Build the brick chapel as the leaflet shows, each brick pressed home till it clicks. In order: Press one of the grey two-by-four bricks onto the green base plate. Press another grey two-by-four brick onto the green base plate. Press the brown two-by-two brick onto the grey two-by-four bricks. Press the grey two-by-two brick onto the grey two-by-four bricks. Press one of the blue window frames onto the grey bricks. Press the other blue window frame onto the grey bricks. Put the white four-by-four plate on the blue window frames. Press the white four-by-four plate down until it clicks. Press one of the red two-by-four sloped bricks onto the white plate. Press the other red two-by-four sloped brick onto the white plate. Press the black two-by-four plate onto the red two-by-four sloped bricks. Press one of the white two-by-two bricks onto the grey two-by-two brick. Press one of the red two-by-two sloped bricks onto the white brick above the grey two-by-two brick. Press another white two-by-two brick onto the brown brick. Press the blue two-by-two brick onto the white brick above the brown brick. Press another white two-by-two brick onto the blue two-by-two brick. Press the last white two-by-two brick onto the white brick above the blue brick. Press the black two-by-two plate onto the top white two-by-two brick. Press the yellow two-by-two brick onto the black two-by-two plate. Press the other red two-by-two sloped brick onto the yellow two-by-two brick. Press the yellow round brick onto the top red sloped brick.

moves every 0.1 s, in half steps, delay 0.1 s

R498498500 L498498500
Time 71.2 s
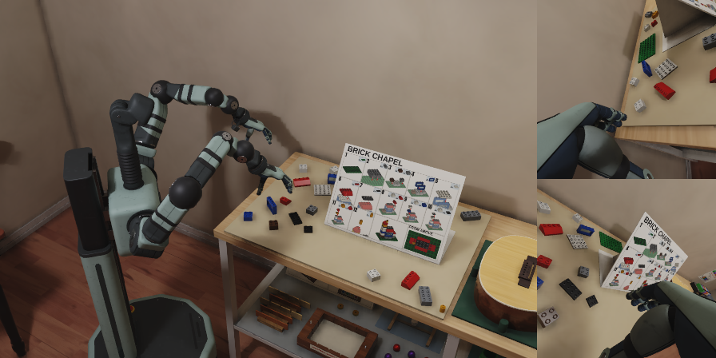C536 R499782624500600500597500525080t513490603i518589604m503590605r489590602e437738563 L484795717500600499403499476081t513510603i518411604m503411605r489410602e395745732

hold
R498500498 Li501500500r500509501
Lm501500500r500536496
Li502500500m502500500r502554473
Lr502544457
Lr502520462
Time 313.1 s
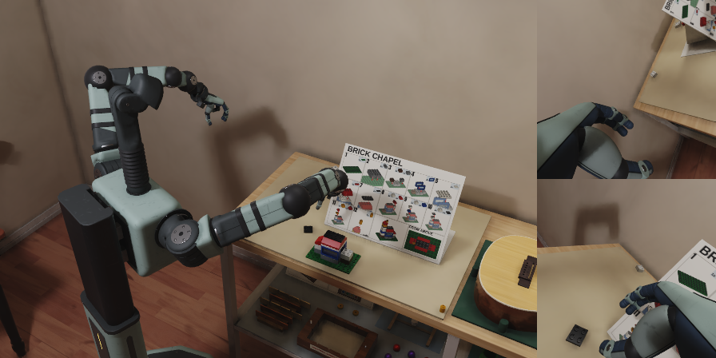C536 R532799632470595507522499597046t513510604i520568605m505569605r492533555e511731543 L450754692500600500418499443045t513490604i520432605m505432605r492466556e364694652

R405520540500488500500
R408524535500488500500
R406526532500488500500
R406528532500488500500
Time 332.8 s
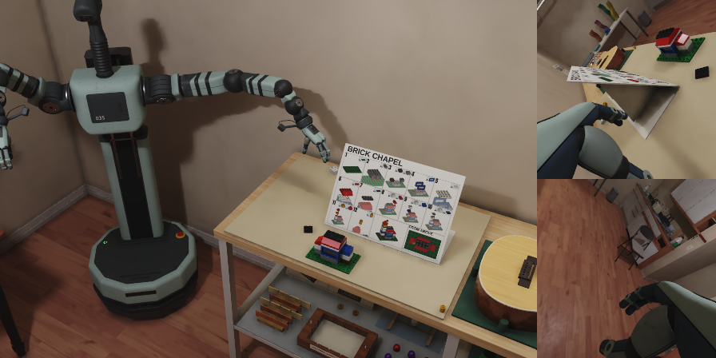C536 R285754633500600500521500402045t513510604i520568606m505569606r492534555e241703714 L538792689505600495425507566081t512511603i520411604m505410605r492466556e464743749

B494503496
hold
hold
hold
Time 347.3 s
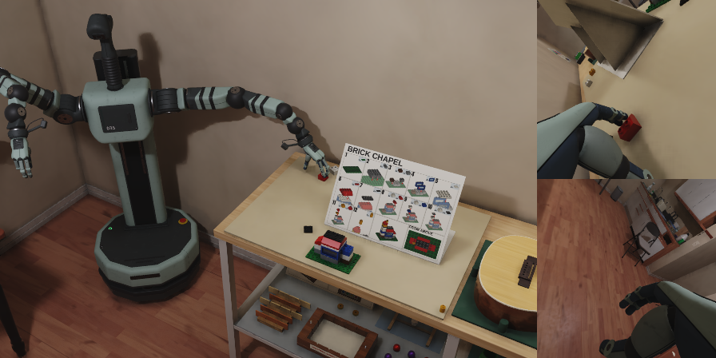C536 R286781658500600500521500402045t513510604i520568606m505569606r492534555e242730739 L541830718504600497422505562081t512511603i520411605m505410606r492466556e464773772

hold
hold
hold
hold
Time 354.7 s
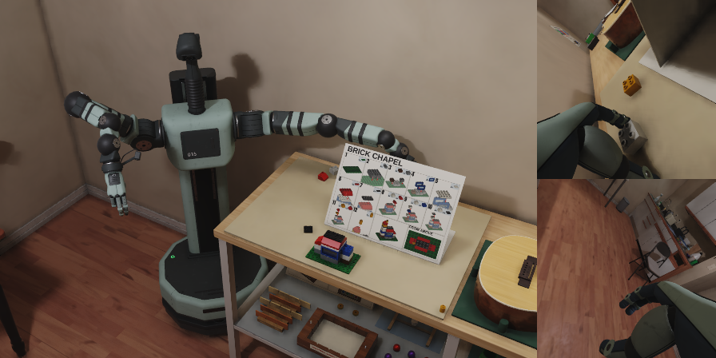C536 R380781604500600500525500403045t513510604i520568606m505569606r492534555e332730683 L635830670504600498413504549071t513502605i519421607m505417606r492466556e551774714

Lt500496500m500504500
Lt500496500i501492498m500504500
Lm500504500
Lt500497500m500505500
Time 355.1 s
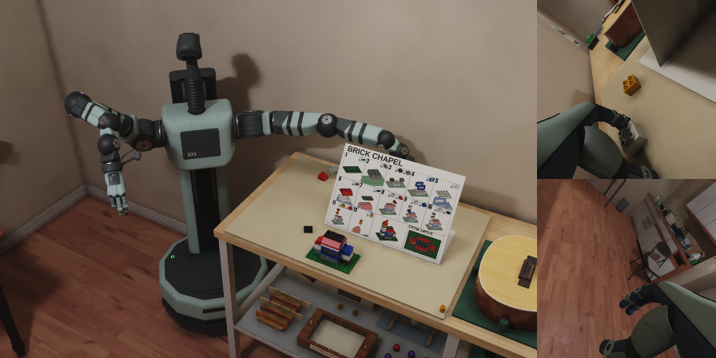C536 R380781604500600500525500403045t513510604i520568606m505569606r492534555e332730683 L635830670504600498413504549065t513498605i519419607m505422606r492466556e551774714

Lt500496500m500505500
Lm500505500
Lt500497500m500505500
Lt500497500m500505500
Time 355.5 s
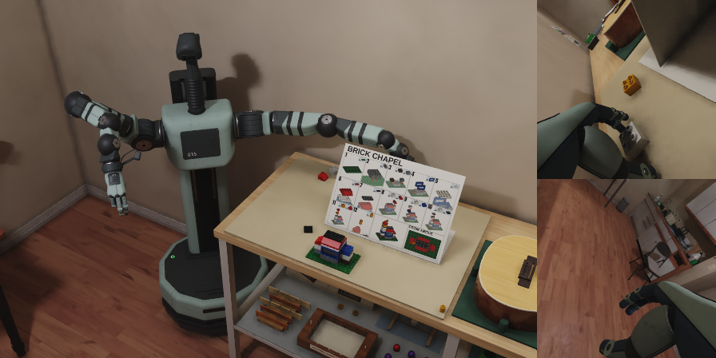C536 R380781604500600500525500403045t513510604i520568606m505569606r492534555e332730683 L635830670504600498413504549061t513494605i520413605m505428606r492466556e551774714

Lt500497500m500505500
Lt500497500m500505500
Lt500497500m500506500
Lt500497500m500506500
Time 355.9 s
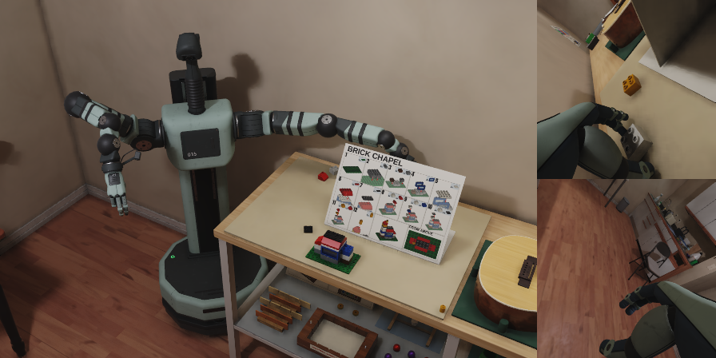C536 R380781604500600500525500403045t513510604i520568606m505569606r492534555e332730683 L635830670504600498413504549055t513491605i520413605m505434606r492466556e551774714

Lt500497500m500506500
Lt500497500m500506500
Lt500497500m500506500
Lt500497500m500506500
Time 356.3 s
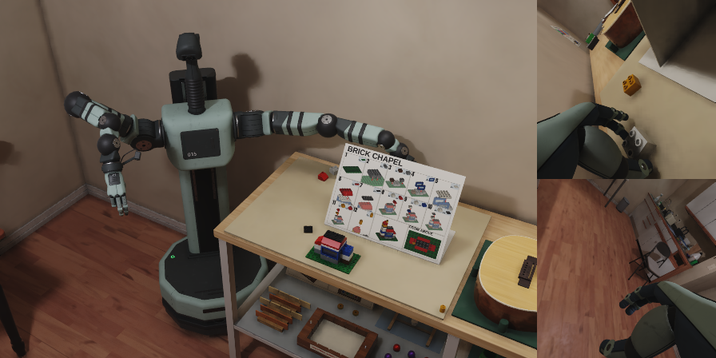C536 R380781604500600500525500403045t513510604i520568606m505569606r492534555e332730683 L635830670504600498413504549048t513488605i520413605m505442606r492466556e551774714

Lt500497500m500506500
Lt500505499i500508501m500494500
Lt500506500i500515501m500481499
L498496502500498500500t500506500m500479498
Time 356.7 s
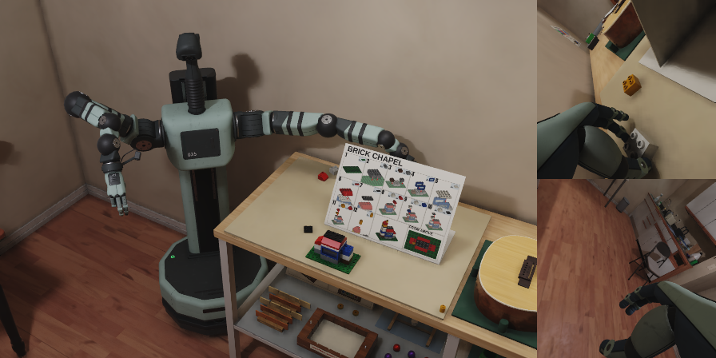C536 R380781604500600500525500403045t513510604i520568606m505569606r492534555e332730683 L635830670504600498413504549046t513489604i520418606m505442606r492466556e551774714

L496496501500494500500t500502500i500508499m500490499
L496496501502490502500m500499500
L496496501502486502500m500503501
L494496501501482504500m500502500
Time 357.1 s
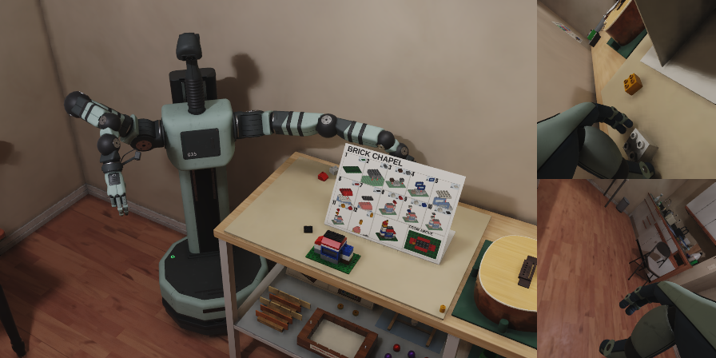C536 R380781604500600500525500403045t513510604i520568606m505569606r492534555e332730683 L635829670502600499410503544051t513492604i520429605m505428605r492466556e550774711

L495494503501482504500
L496494499502486502500
hold
hold
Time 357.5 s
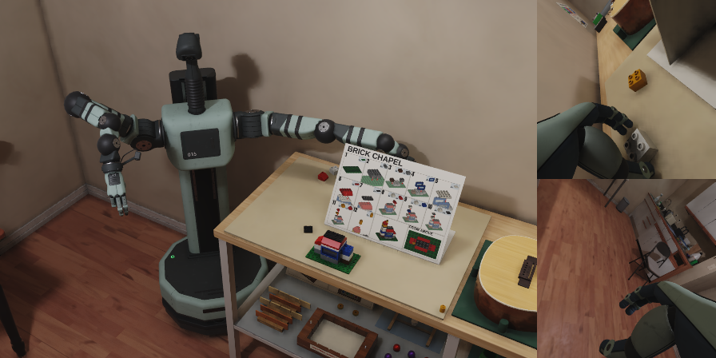C536 R380781604500600500525500403045t513510604i520568606m505569606r492534555e332730683 L635829669500600500406500533050t513492604i520430605m505430605r492466556e548776704

hold
hold
L495500503t500499500i500501500m500501500
L495500503500498500500t500495500i500505500m500505500
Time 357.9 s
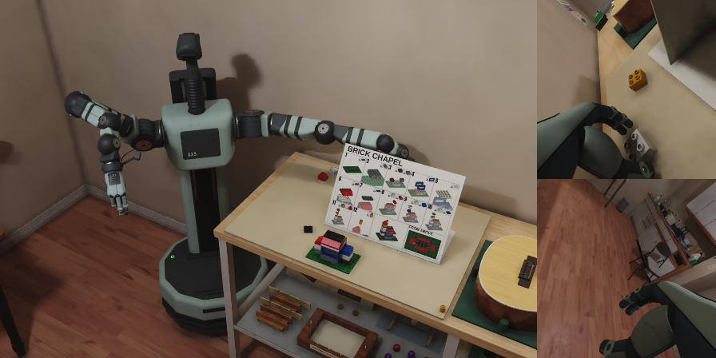C536 R380781604500600500525500403045t513510604i520568606m505569606r492534555e332730683 L635829669500600500406500533050t513492604i520430605m505430605r492466556e548775705

L495498503
Lt500495500i500505500m500505500
Lt500496500i500505500m500505500
Lt500496500i500505500m500505500
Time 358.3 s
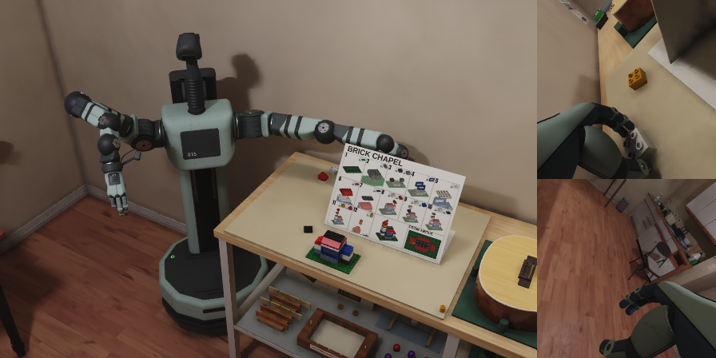C536 R380781604500600500525500403045t513510604i520568606m505569606r492534555e332730683 L634829670500600500405500532039t513487604i520435605m505435605r492466556e548775705

Lt500496500i500505500m500505500
Lt500496500i500505500m500505500
L495486503t500496500i500505500m500505500
L495472503t500501500i500506500m500502500
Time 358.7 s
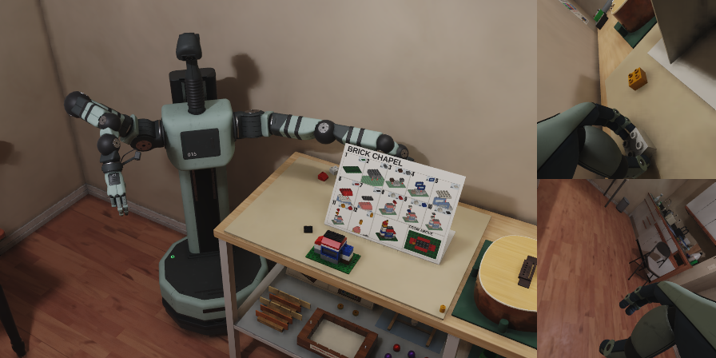C536 R380781604500600500525500403045t513510604i520568606m505569606r492534555e332730683 L634829670500600500405500532030t513483605i520441606m505441605r492466556e548775705

L493458505500504498500t500493499i499503499m500502499
R498500502 L489450506500508498500t501480495i499507498m500507497r500500498e503466519
L489458508500510500500t503469490i498512496m500512495e503470521
L489470506500508502500t503469489i498514496m500513495r500500497
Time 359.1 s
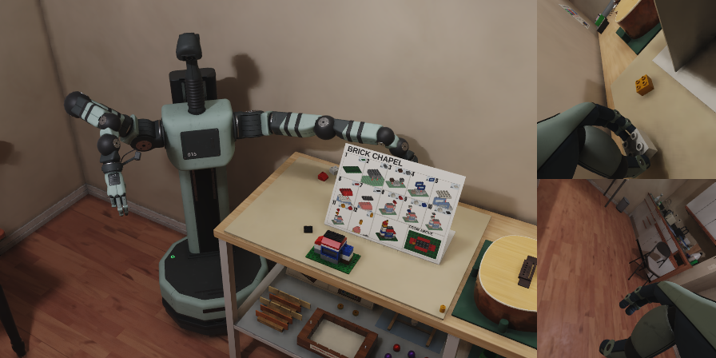C536 R380781604500600500525500403045t513510604i520568606m505569606r492534555e332730683 L633820670501600500407501536027t513482604i520442605m505442605r492466555e548769708

L491484505500506500500t503469489i498516495m499515494
Lr500500498
L497498504500500500500r500500498
L498498502t503470488m500515494r500500498
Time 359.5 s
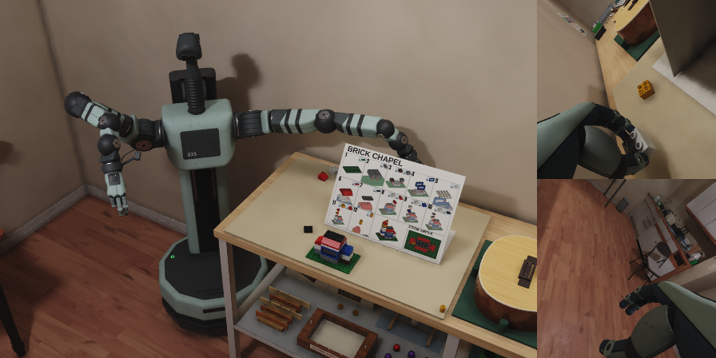C536 R380781604500600500525500403045t513510604i520568606m505569606r492534555e332730683 L633818671500600500408500540026t513481605i519442605m504442605r492466552e549767710

hold
Lr500500498
B501495503
B502486508
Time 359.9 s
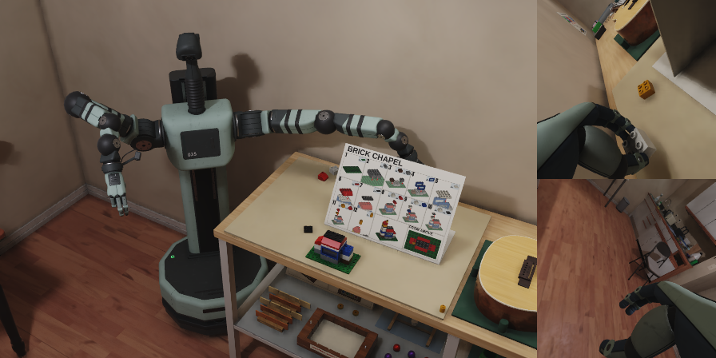C536 R380781604500600500525500403045t513510604i520568606m505569606r492534555e331730682 L633818671500600500408500539026t513480604i520442605m505442605r492466550e548767710

Lr500499498 B504477514
B506468519
B507460524
B509452528
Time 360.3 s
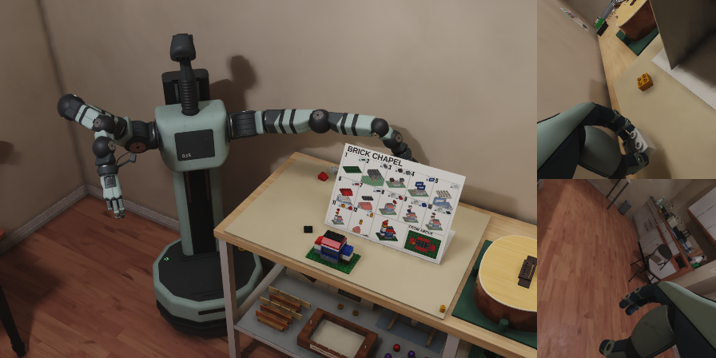C536 R375781598500600500530500405045t513510604i520568606m505569606r492534555e322730672 L625818677500600500406500535026t513480604i520442605m505442605r492465548e537767712

Lr500499499 B510446532
B511441535
B512438538
B513435539
